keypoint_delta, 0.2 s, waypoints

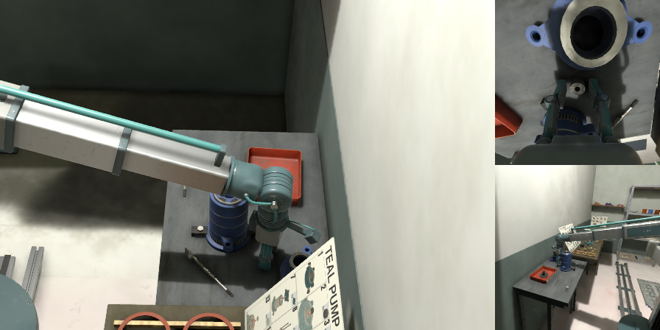R 98 1276 903, 0 100 0, -33 0 -95, 40. Base. Camera 1252, 3 73 68, 100 -4 0

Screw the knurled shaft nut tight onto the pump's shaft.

R500500500487500463513500538
